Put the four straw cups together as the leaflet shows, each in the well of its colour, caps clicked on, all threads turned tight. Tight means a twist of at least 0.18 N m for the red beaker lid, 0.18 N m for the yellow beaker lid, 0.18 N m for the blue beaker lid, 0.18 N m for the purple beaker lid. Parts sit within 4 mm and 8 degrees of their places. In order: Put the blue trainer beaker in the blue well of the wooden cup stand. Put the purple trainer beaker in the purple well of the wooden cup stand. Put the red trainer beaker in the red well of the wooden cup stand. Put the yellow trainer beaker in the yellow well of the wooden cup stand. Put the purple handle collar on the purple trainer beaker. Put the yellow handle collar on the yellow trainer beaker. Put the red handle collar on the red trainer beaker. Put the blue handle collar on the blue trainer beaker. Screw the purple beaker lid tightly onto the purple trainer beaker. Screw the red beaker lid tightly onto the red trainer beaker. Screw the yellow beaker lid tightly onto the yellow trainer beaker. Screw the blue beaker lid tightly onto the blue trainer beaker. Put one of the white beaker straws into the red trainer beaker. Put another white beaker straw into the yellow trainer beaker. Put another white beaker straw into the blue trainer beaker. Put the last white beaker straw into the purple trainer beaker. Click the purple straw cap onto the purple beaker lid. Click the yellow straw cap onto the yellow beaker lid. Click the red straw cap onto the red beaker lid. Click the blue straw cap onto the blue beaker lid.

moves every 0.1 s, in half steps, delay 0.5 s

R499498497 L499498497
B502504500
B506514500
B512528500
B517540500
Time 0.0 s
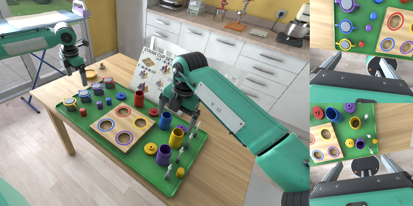C542 R529607347500600500581500441110e575565267 L419622415499600500580500441110e341580367

B521548500
L497500501 B523552500
B522551500
B520547500
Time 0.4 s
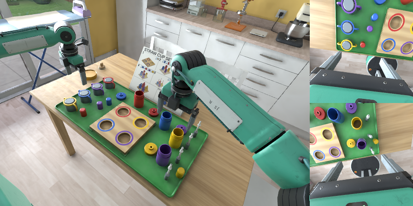C542 R525607354500600500581500441110e572566273 L415621423499600500580501441110e338580373

B516538500
B511527501
B506513501
hold
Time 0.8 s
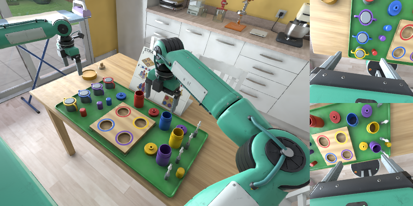C542 R512607377500600499581500441110e560565294 L402622445499600500580500441110e326580394

hold
hold
R496500502
hold
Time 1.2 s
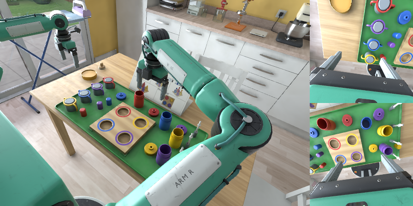C542 R507607386500600499581500441110e553565305 L396622454500600500581500441110e319580405

hold
hold
hold
hold
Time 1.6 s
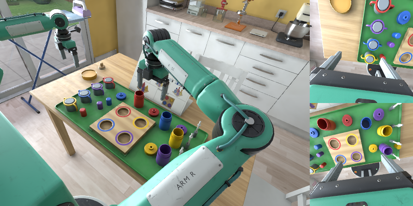C542 R507607385500600500581500441110e553565306 L397622454499600500580500441110e319580405

R508506477 L522500488
R520514456500500500466 L549502477
R532528435 L577502465
R538540422500502500500 L593504459e560470528
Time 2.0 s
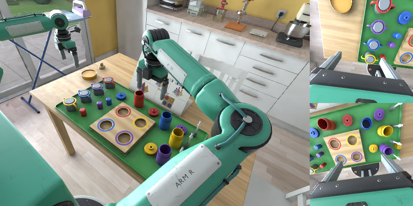C542 R507607385500600500581500441110e553565306 L397622454499600500580500441110e319580405

R537546419 L597508459e568468528
R533548421 L597508459500502500466e572474529
R532554423500502500500 L597510456e578476528
R533556426 L597510456e580478525
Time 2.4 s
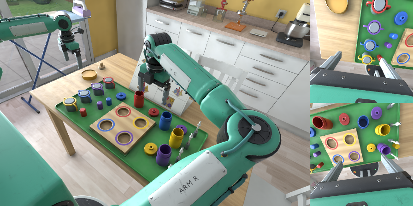C542 R511611377500600500581500441087e559568298 L407623450499600500580501441110e325578408

R534558427499502502500 L595510458e579482522
R533558428 L597512459e588484520
R529558435 L597512459e590486517
R524554442500502500500 L595512458499502497500e590490512
